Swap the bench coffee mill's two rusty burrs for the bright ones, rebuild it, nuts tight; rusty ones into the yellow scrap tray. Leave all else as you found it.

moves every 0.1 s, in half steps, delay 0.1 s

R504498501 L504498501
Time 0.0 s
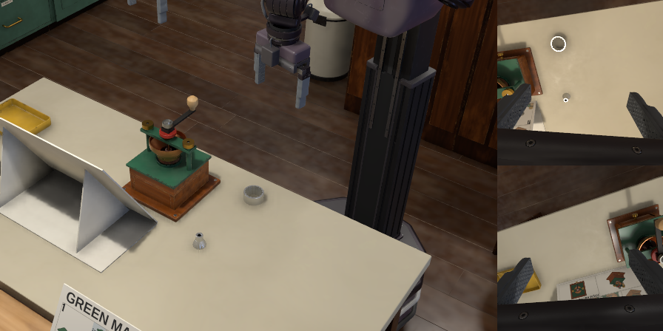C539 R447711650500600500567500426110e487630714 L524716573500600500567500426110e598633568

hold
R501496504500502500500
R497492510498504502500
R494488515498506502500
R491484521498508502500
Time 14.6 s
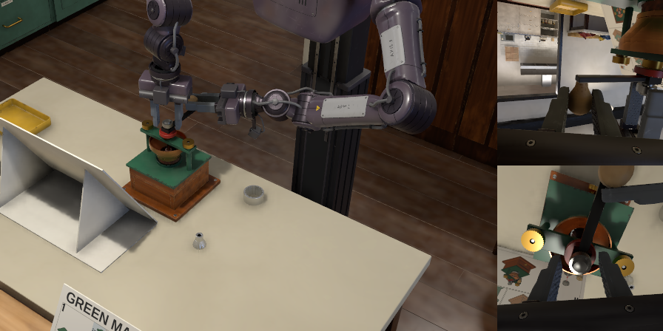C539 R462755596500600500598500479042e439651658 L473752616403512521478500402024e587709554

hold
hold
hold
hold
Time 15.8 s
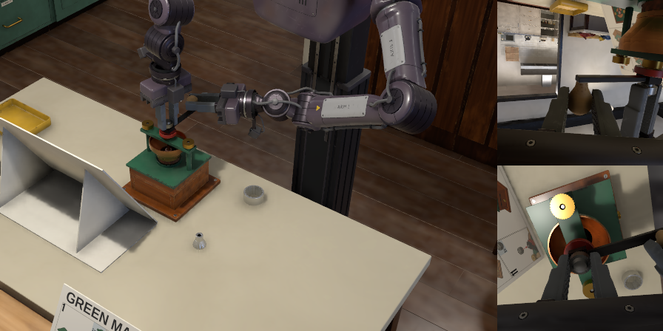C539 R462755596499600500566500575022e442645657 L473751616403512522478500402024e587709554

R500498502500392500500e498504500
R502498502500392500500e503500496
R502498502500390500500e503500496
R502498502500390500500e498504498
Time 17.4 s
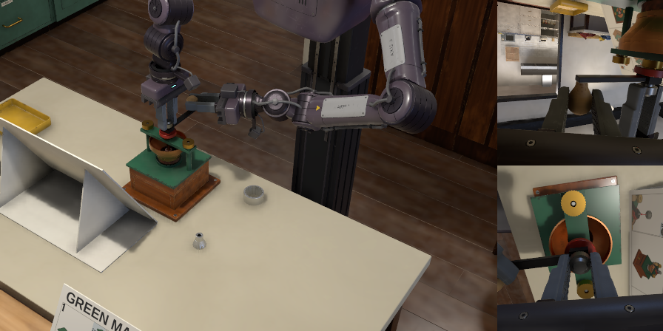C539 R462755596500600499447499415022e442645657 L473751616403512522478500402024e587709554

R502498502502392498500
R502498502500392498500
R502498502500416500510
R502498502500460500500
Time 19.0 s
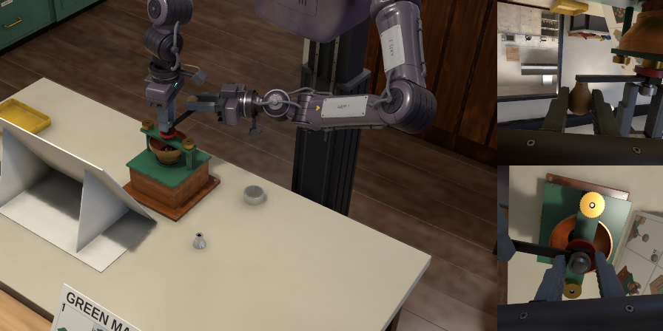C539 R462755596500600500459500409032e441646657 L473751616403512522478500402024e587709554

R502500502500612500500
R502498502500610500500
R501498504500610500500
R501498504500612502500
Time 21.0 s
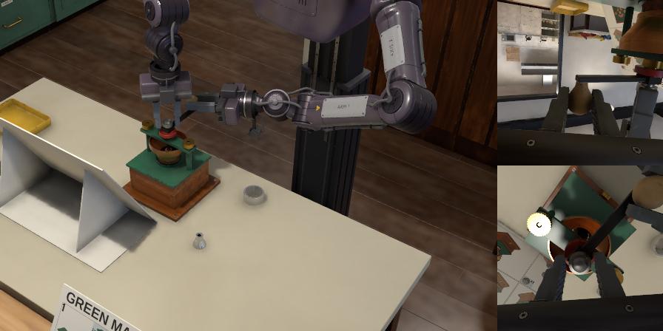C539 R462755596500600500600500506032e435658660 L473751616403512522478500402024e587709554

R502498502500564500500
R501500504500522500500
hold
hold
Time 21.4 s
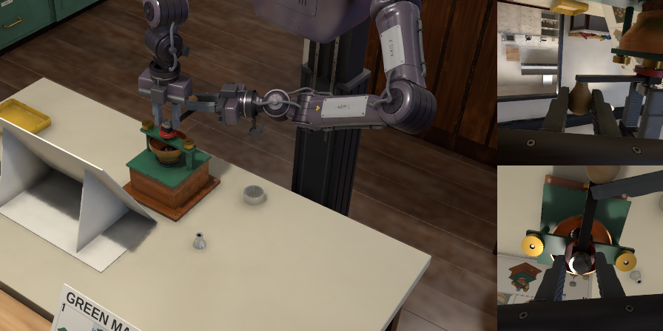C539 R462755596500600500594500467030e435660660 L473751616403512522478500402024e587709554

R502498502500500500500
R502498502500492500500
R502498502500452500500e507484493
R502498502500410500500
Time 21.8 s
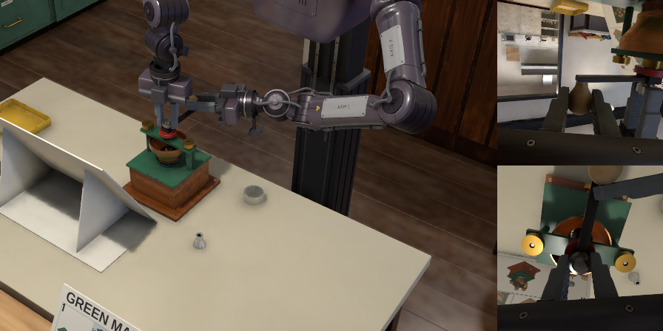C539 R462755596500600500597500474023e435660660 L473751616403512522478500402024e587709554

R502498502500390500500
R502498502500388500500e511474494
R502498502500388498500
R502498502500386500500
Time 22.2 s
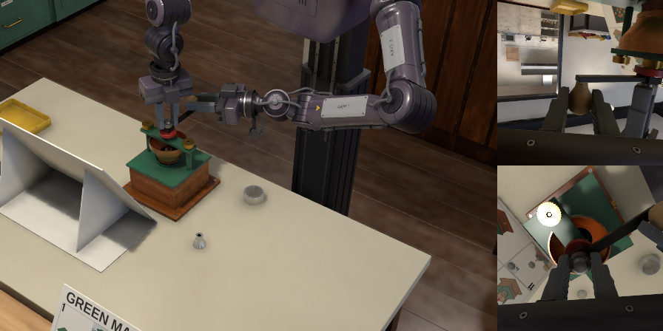C539 R462755596500600500585500553023e437654659 L473751616403512522478500402024e587709554

R502498502500386500500e516472490
R502498502500388500500
R502498502500386500500
R500498502500386500500
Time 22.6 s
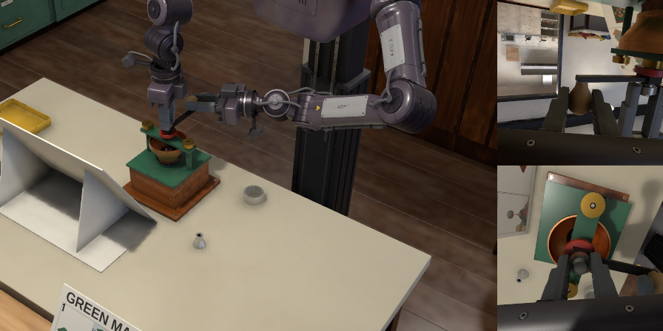C539 R462755596500600500515500599023e440648658 L473751616403512522478500402024e587709554

R500498502500386500500e511488494
R500498502500388500500e505498497
R500498502500388500500e503498496
R500498502498386500500e498504498
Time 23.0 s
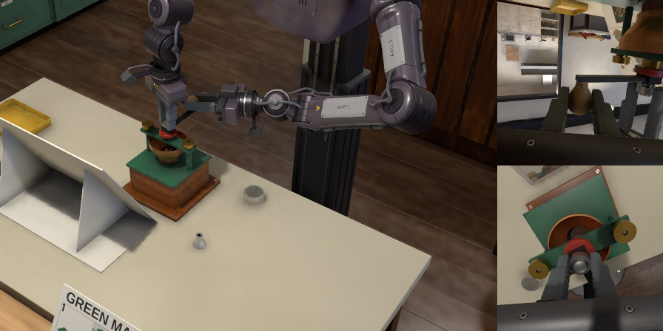C539 R462755596500600501435499576023e442645657 L473751616403512522478500402024e587709554

R502498502498386500500
R502498502500388500500e500504498
R502498502500386500500e498508498
R502498502500386498500e500502498
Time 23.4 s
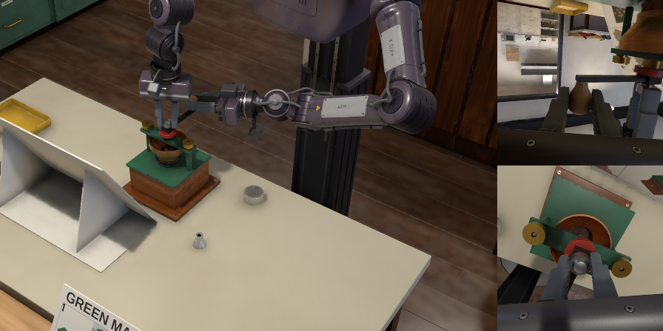C539 R462755596499600500400499500022e442645657 L473751616403512522478500402024e587709554

R502498502500386498500e498504498
R502498502500386500500
R502498502500386498500e500504498
R502498502500388498500e498508500
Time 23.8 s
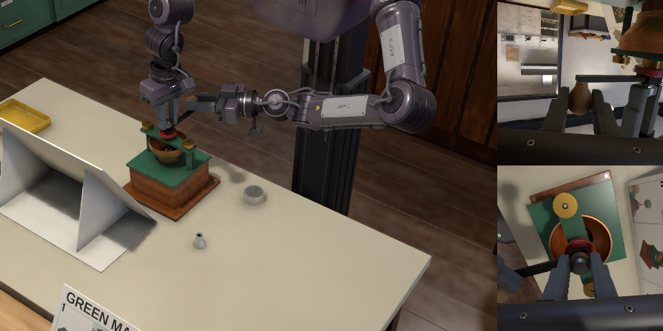C539 R462755596499600500435499424022e442644657 L473751616403512522478500402024e587709554

R500498502500388500500e500504498
R500498502500386500500
R502498502500386500500
R502498502500394500510
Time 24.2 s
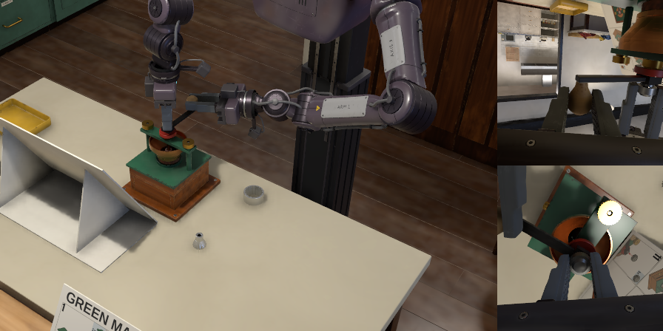C539 R462755596500600500515500401022e442644657 L473751616403512522478500402024e587709554

R502498502500434500500
R500498502500478500500
hold
hold
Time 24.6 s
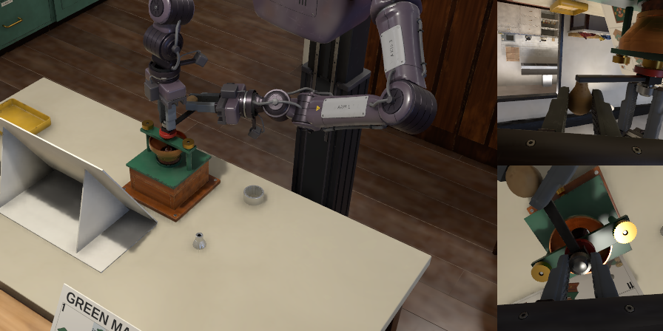C539 R462754596500600500553500415031e445640656 L473751616403512522478500402024e587709554

hold
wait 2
R501500504500546500500
R502500502500594500500
R502498502500610500500
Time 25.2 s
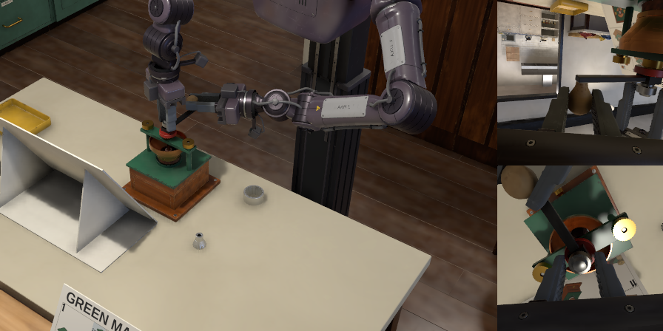C539 R462755596500600500540500408032e444641656 L473751616403512522478500402024e587709554

R502498502500610500500
R502498502500612502500
R502498502500612502500
R502498502500612500500
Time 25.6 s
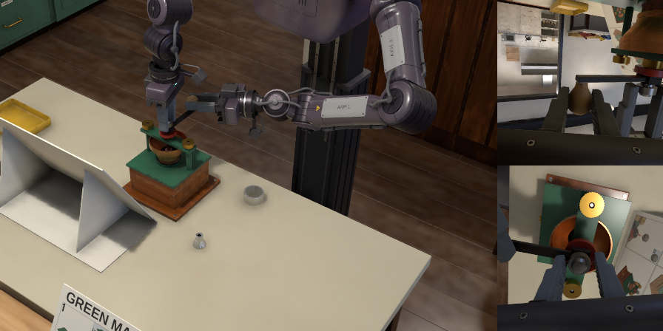C539 R462755596500600500459500409032e440648658 L473751616403512522478500402024e587709554

R501500504500610500500e490522502
R501500504500610500500
R502498502498612500500
R500498502500612502500
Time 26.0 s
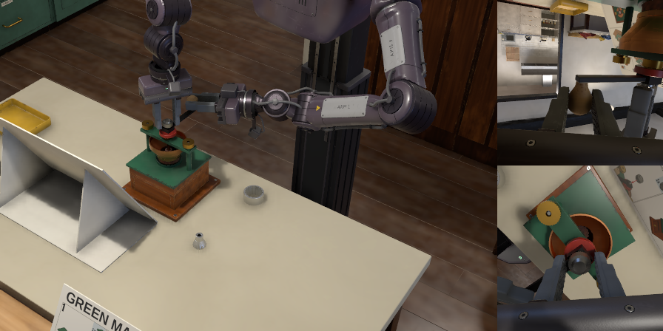C539 R462755596500600500404500470032e437653659 L473751616403512522478500402024e587709554

R502498502500610500500
R502500502500610500500e498508498
R502500502500612500500e503500494
R502498502500612500500e503502494
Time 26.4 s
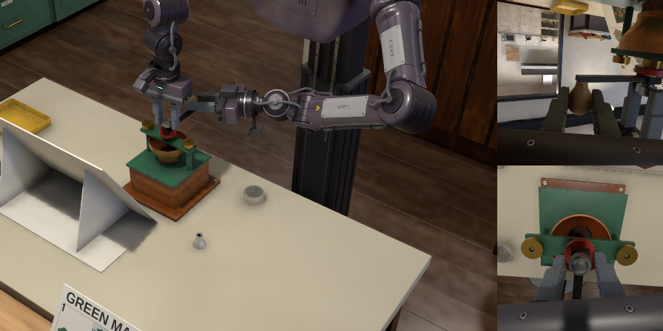C539 R462755596500600500415500552032e435658660 L473751616403512522478500402024e587709554

R501498504500612500500e503502496
R502498502500610500500
R504498503500610500500e503500494
R501498504500612500500e503496496
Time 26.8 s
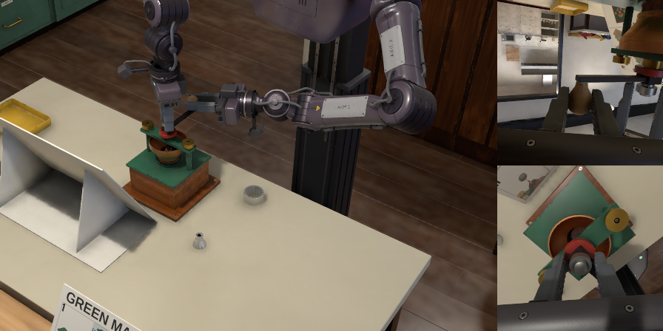C539 R462755596500600500482500598032e435659660 L473751616403512522478500402024e587709554

R502498502500610502500e505496493
R502500502500610500500e501506496
R502498502500612500500e503498496
R499498504500612500500
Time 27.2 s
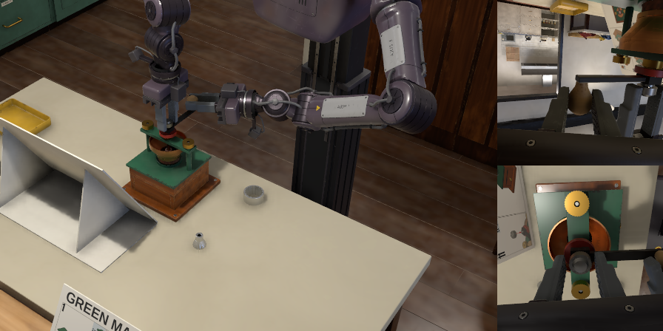C539 R462755596500600500562500579032e435658660 L473751616403512522478500402024e587709554

R502498502500610500500e500502498
R502500502500612500500e503496496
R502498502500604500481
R501498504500564500500
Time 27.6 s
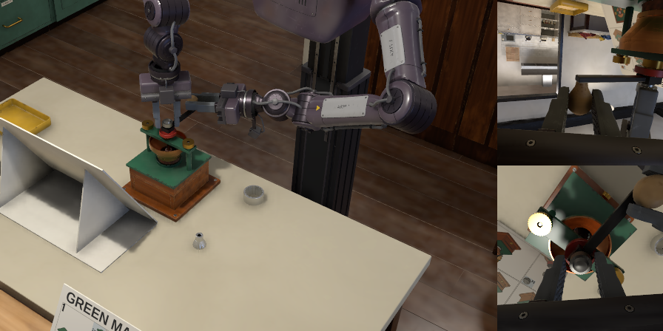C539 R462755596500600500600500505032e435658660 L473751616403512522478500402024e587709554

R499498504500522500500
R502498502
hold
hold
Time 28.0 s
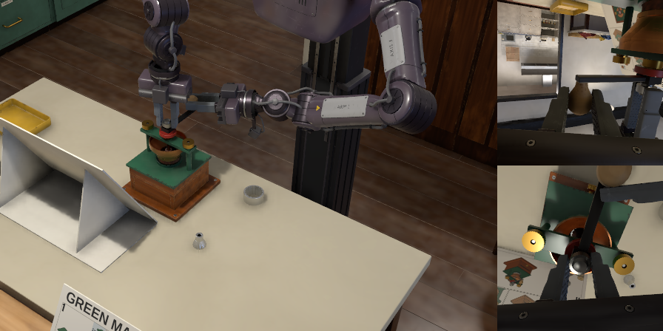C539 R462755596500600500597500477023e435660660 L473751616403512522478500402024e587709554

R502498502500492500500
R502498502500452500500
R502498502500410500500e509478493
R502498502500392500500
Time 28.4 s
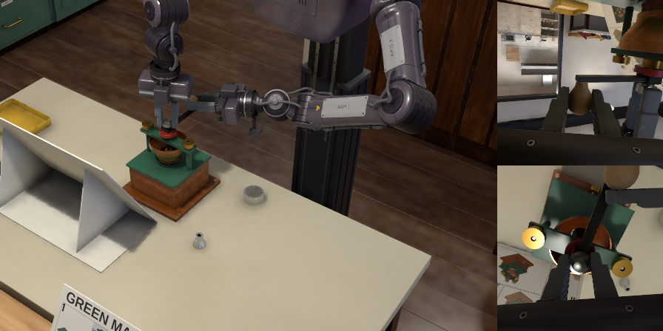C539 R462755596500600500600500492023e435659660 L473751616403512522478500402024e587709554

R502498502500390500500
R502498502500390498500e511474494
R502498502500390498500
R502498502500388500500
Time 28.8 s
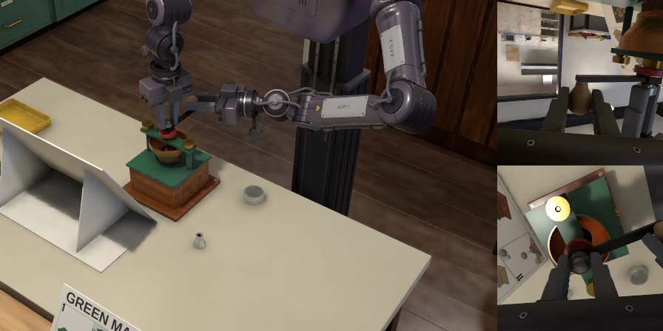C539 R462754596500600500573500568023e437653659 L473751616403512522478500402024e587709554

R502498502500388500500e518472491
R502498502500388500500
R500498502500388500500
R500498502500388500500e509490493
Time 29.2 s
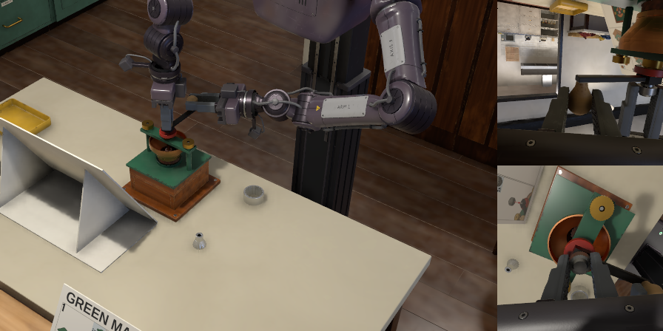C539 R462754596500600500498500600023e440647658 L473751616403512522478500402024e587709554

R500498502500390500500e505496495
R500498502498390500500e501502496
R500498502498390500500
R502498502500390500500e503500496
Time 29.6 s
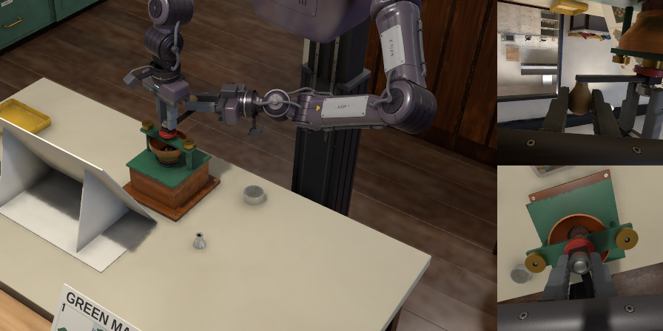C539 R462754596500600500424500564023e442645657 L473751616403512522478500402024e587709554

R502498502500388500500e498508498
R502498502500388500500e500504498
R502498502500390500500e498504500
R502498502500390498500
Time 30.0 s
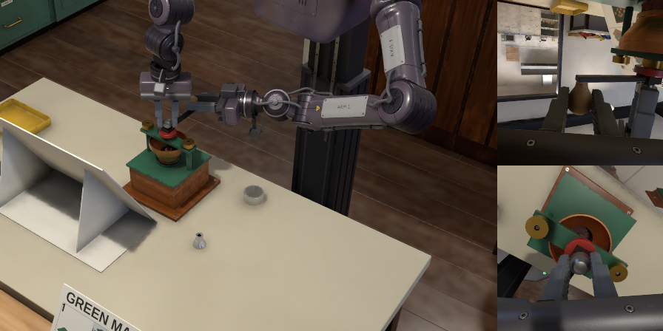C539 R462754596499600500401499486022e442645657 L473751616403512522478500402024e587709554

R502498502500388498500e498502500
R502498502500388500500e496508499
R502498502500388500500e500502498
R502498502500388498500
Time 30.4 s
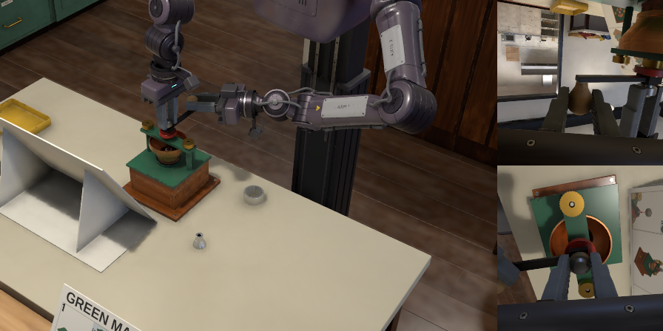C539 R462754596499600500445499417022e442645657 L473751616403512522478500402024e587709554

R502498502500390498500
R502498502500390500500
R502498502500396502510
R500498502500434500500
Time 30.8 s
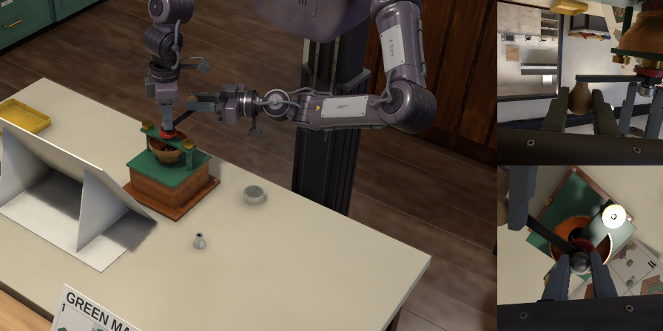C539 R462754596500600500526500403022e445641656 L473751616403512522478500402024e587709554

hold
hold
hold
hold
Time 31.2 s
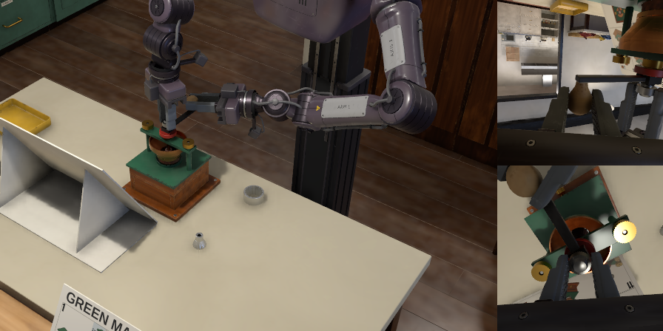C539 R462754596500600500552500415032e446639656 L473751616403512522478500402024e587709554

R501500504
hold
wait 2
R502498502500546500500
R502498502500594500500
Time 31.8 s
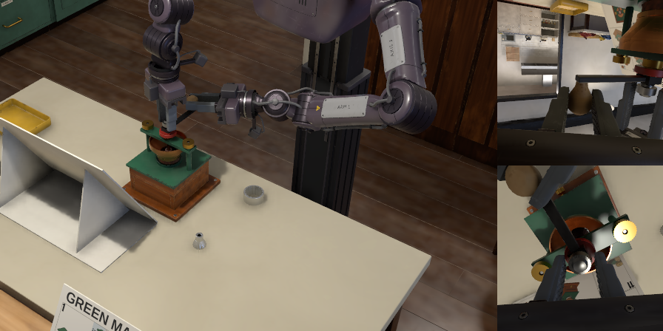C539 R462754596500600500548500412032e446639656 L473751616403512522478500402024e587709554

R502500502500610500500
R502498502500610502500
R501498504500610500500
R502498502500612500500e485526504
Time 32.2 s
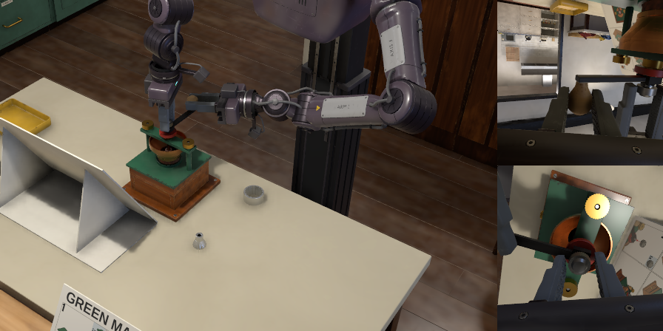C539 R462754596500600500469500405032e442645657 L473751616403512522478500402024e587709554

R502500502500612500500
R502498502500610502500
R501498504500610500500
R502498502500612500500
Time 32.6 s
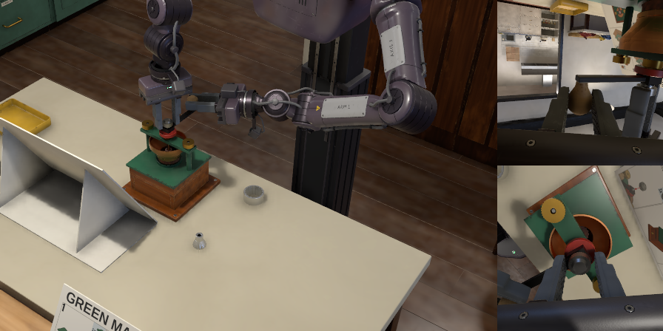C539 R462754596500600500408500461032e438651659 L473751616403512522478500402024e587709554

R502500502500612500500e492524501
R502500502500612502500
R502498502500610502500
R502498502500610500500e496512499
